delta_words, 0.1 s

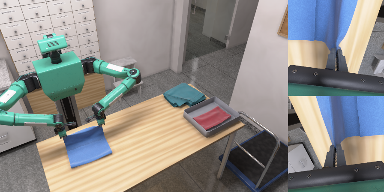R -594 1256 1129, -10 97 21, 42 23 -88, 4. L -348 1255 1244, -10 97 23, -42 -25 87, 4. Base. Camera 1369, -1 62 79, 100 1 0

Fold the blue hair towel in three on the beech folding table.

R right 9 up 7 near 20 tipaway 4 tipleft 2 L right 10 up 7 near 19 tipaway 4 tipleft 2 open 1 B500500500
